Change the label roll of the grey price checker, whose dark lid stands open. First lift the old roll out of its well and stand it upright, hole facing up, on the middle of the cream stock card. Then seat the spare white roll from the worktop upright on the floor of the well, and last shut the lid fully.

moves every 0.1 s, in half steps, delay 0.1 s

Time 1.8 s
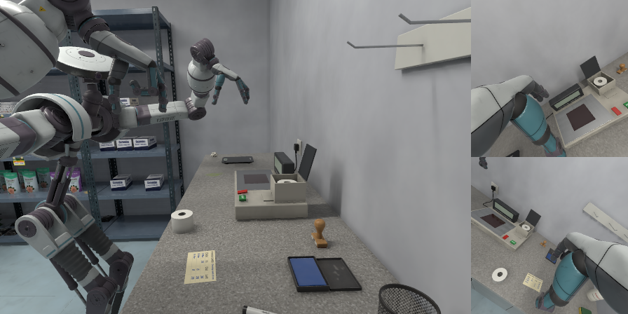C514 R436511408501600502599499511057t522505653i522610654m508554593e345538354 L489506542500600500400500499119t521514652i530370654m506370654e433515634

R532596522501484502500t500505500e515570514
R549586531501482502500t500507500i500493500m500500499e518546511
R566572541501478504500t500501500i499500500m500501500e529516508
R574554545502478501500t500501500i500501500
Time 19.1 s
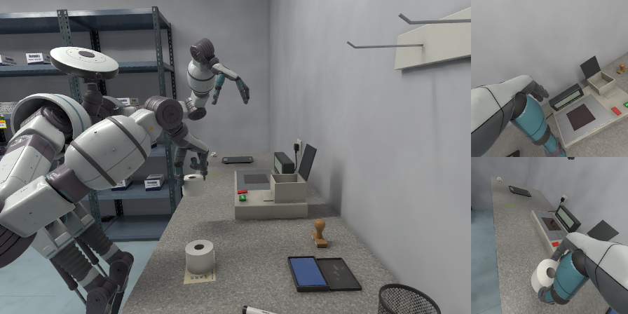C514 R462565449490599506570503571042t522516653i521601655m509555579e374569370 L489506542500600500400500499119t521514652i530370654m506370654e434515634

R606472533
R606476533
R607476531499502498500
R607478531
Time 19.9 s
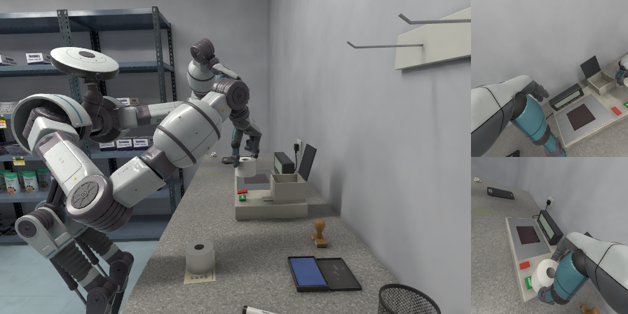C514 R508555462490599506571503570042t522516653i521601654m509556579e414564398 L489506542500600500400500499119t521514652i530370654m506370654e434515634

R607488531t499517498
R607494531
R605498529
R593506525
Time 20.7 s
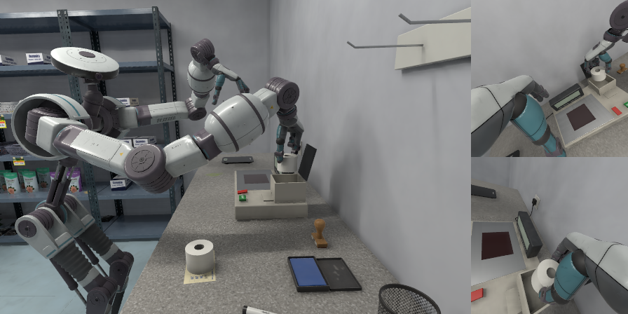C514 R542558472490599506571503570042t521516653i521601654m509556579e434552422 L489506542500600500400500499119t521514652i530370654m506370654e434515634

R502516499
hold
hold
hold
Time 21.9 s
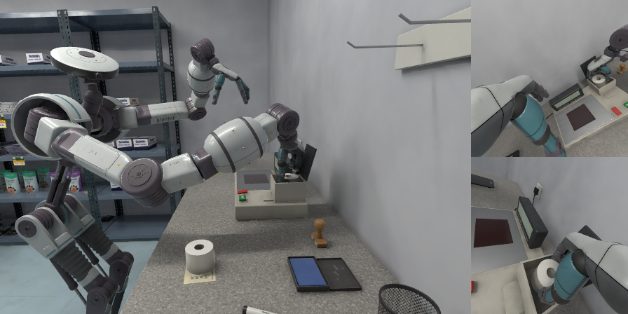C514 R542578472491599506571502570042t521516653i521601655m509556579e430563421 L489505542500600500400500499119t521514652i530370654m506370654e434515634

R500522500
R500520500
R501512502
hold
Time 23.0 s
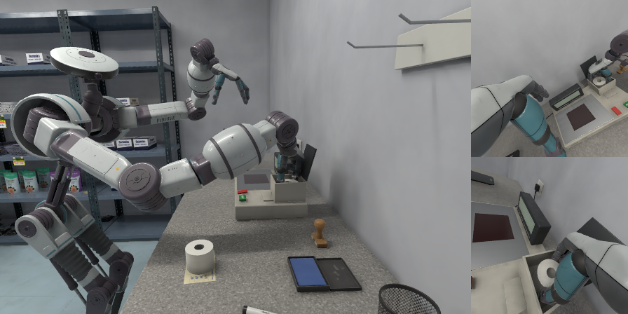C514 R542581472491599506571502570042t521516653i521601654m509556579e429565420 L489505542500600500400500499119t521514652i530370654m506370654e434515634

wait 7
Rt501510499i502491499
Rt500501500i500499500
Rt500499500i500501500
hold
Rt500499500i500501500
Ri500502500
Rt500497500i500505500
Rt500496500i500506500
Rt500497500
Rt500499500i500506499
R501494504
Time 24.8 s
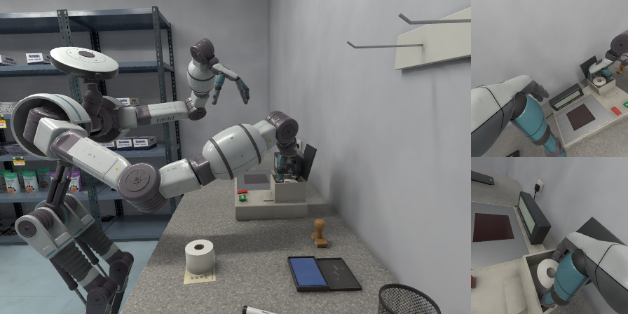C514 R541581471491599506572502570049t521511653i521604655m509556579e429565420 L489505542500600500400500499119t521514652i530370654m506370654e434515634

R503484503i499506499
R504470505
R504460505498500501500i499507500
R503452503
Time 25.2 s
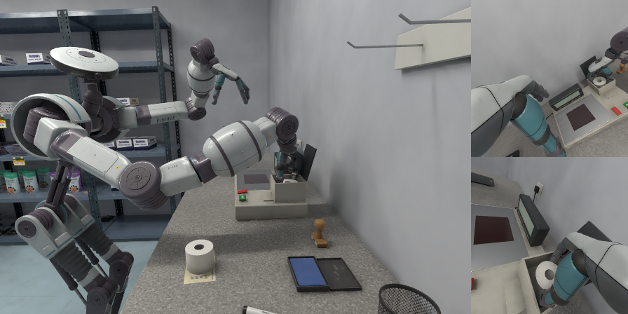C514 R542575472491599506571503570051t521511653i521609654m509556579e430562421 L489505542500600500400500499119t521514652i530370654m506370654e434515634

R501446502m500500501
R500434500
R499422498i500496500m500499506
R501408498i501495500m500498509
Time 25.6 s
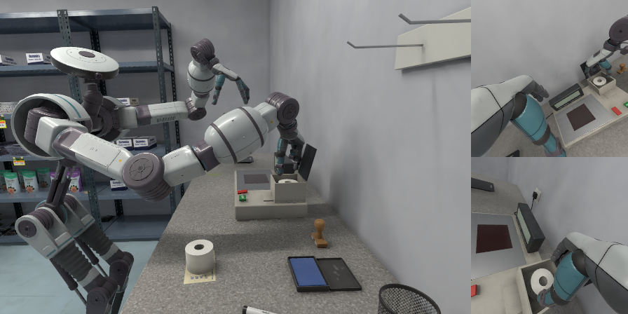C514 R542563472491599506572503570051t521510653i520610655m509555581e433555422 L489506542500600500400500499119t521514652i530370654m506370654e434515634

R502400499m500499509
R512406497t501500500m500500507
R526424490
R542448481
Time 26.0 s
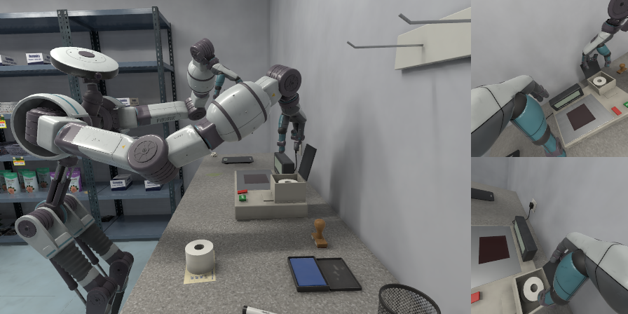C514 R544543471491599506571503570049t521510653i521606655m509554592e438542426 L489505542500600500400500499119t521514652i530370654m506370654e434515634

R555468475m500500501
R561486474
R563500475
R552516478
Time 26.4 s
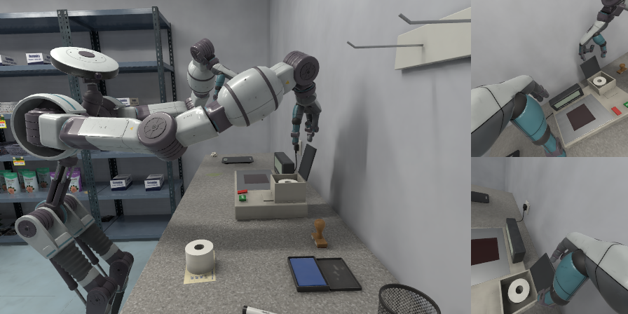C514 R557540466490599506571503570049t522511653i521606655m509554592e443526436 L489506542500600500400500499119t521514652i530370654m506370654e434515634

R533536486
R516550491
R507548496
R503534497
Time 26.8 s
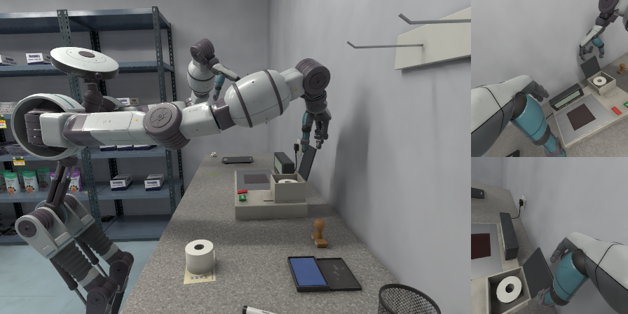C514 R561548464490599506571503570049t522511653i521606655m509554592e444526440 L489506542500600500400500499119t521514652i530370654m506370654e434515634

R500518500
hold
hold
hold
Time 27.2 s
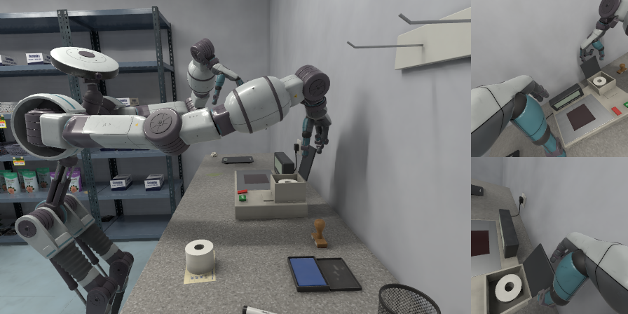C514 R561550464491599505571503570049t522511653i521606655m509554592e444528439 L489505542500600500400500499119t521514652i530370654m506370654e434515634

R487500498
R472498498e485536456
R462498497
R456496499
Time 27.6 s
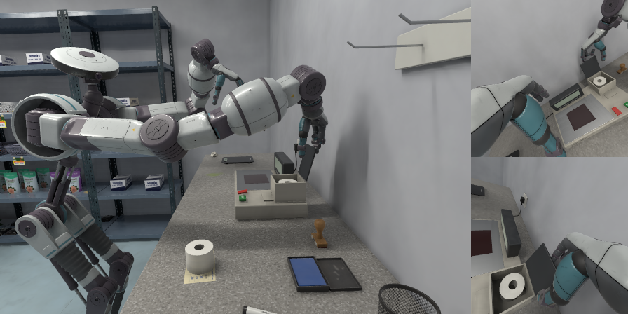C514 R556550463491599505571503570049t522511653i521606655m509554592e441534432 L489506542500600500400500499119t521514652i530370654m506370654e434515634

R448494501
R440496501
R434502501
R431510500
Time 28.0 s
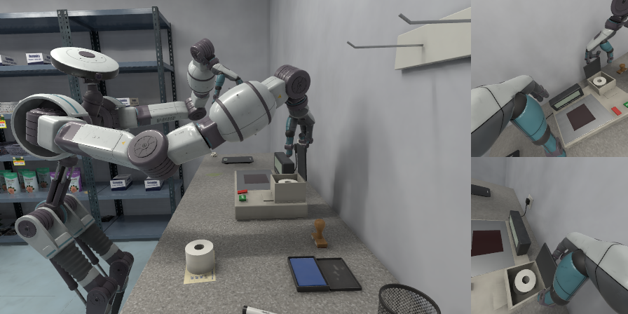C514 R544549463492600505572502570049t522511653i521606655m509554592e435545421 L489506542500600500400500499119t521514652i530370654m506370654e434515634

R433522499i500499500
R435532500
R442540503
R448548501
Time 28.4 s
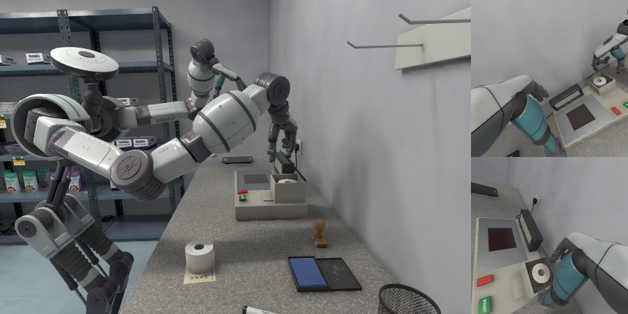C514 R531555463492600505572502570049t522511653i521605654m509554592e427556411 L489505542500600500400500499119t521514652i530370654m506370654e434515634

R458554500
R466556500e467536474
R477546501
R485536500
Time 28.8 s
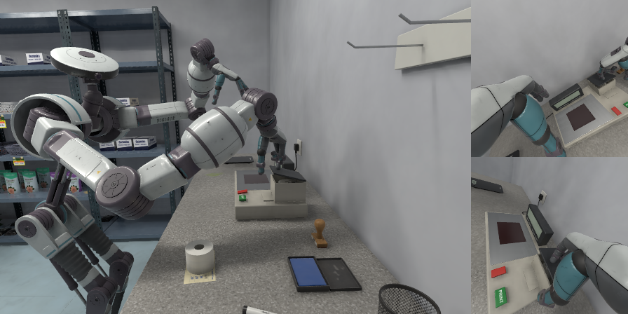C514 R523566463491600505572503570049t522511653i521605655m509554592e420565406 L489505542500600500400500499119t521514652i530370654m506370654e434515634

R492524502
R496518501
R500510500
R499510498
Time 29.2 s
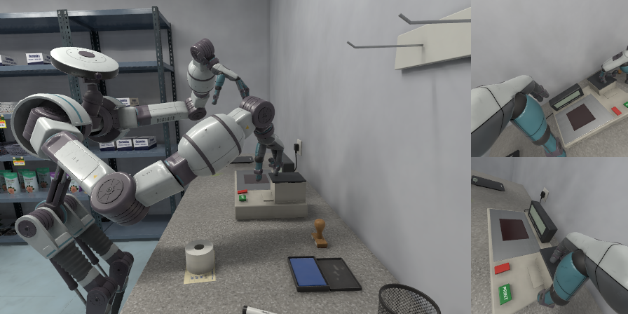C514 R522569464491599505572503570049t522511653i521605654m509554592e418567405 L489506542500600500400500499119t521514652i530370654m506370654e434515634

hold
hold
hold
R500486500t499498500i500501500
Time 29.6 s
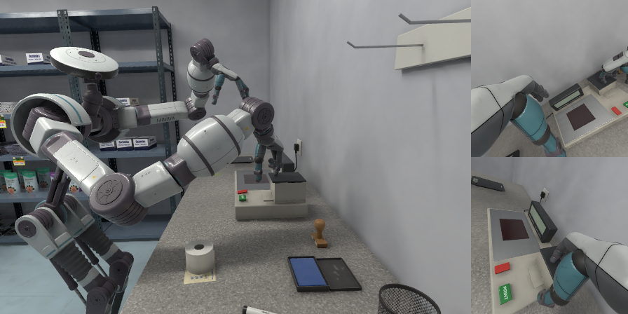C514 R522570463492599506572502570049t522511653i521606654m509554592e418567405 L489505542500600500400500499119t521514652i530370654m506370654e434515634

R498462499t499495500i500506500
R486436496t500492500i500509500
R472424490t500490500i500510500
R451426481t500489500i500510500
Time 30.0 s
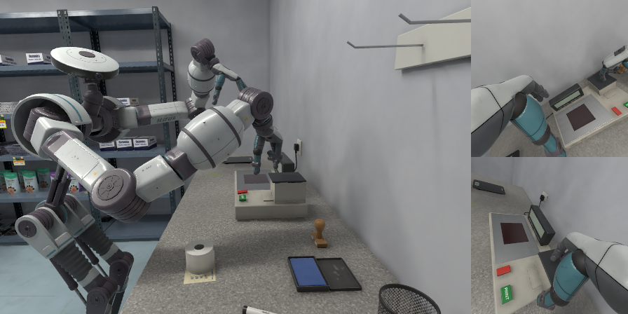C514 R518556462491599505572502570064t521501653i521616655m509554592e419563404 L489506542500600500400500499119t521514652i530370654m506370654e434515634

R436432475t500489500i500508500
R436446475i500506500
R443456477
R458470483
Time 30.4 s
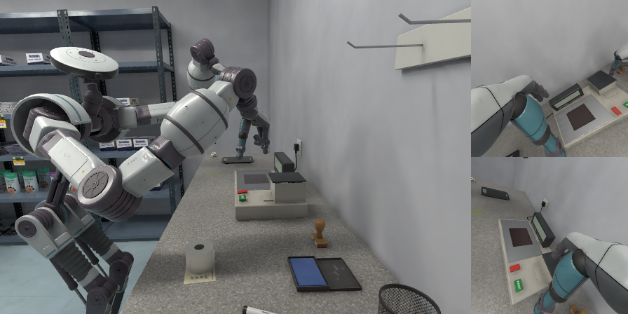C514 R506546457492600505572502570078t521491653i521625654m509554592e414560396 L489505542500600500400500499119t521514652i530370654m506370654e434515634

R469478488
R484488496
R495496497
hold
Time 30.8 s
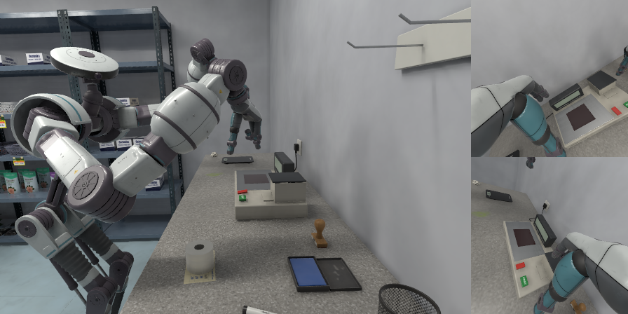C514 R502543456491599505572502570077t521491653i521624654m509554592e413559394 L489505542500600500400500499119t521514652i530370654m506370654e434515634

hold
hold
hold
hold
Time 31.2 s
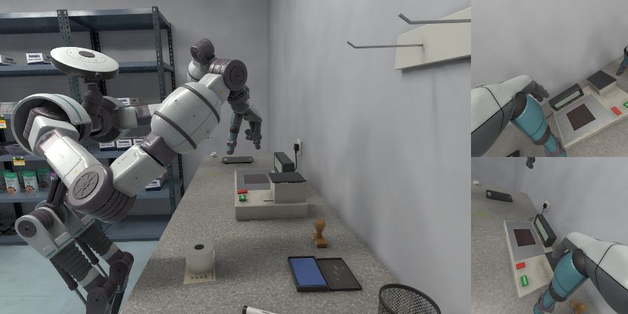C514 R502543456491599505572503570077t521491653i521624654m509554592e413559394 L489505542500600500400500499119t521514652i530370654m506370654e434515634

hold
hold
hold
hold
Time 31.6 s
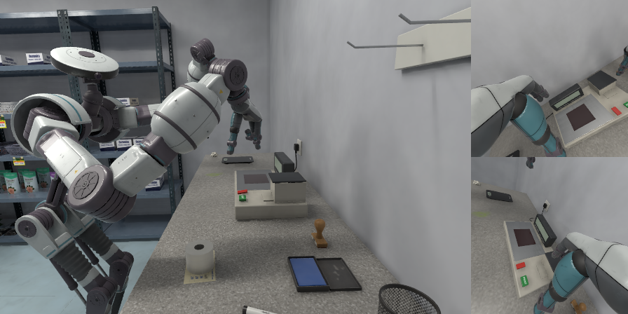C514 R502543456491599505571503570077t521491653i521624654m509554592e413559394 L489505542500600500400500499119t521514652i530370654m506370654e434515634

hold
hold
hold
hold
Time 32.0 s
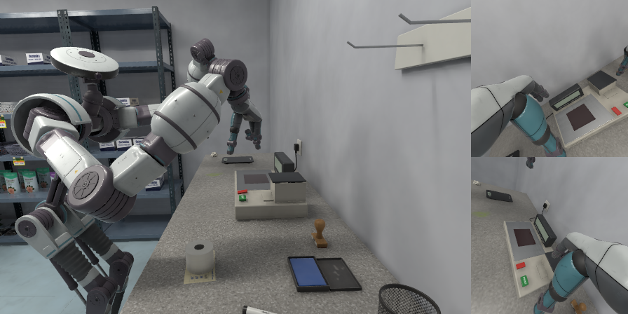C514 R502543456491599505571503570077t521491653i521624654m509554592e413559394 L489505542500600500400500499119t521514652i530370654m506370654e434515634

done
